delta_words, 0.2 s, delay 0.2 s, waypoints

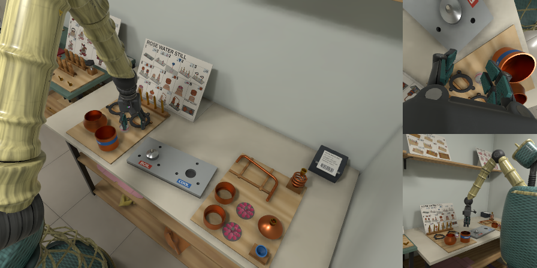R -252 783 796, 0 100 0, -100 0 -6, 64. Base. Camera 913, 4 72 69, 100 -5 0

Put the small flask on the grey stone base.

R left 61 down 2 away 64 cw 9 close 3 B500500501
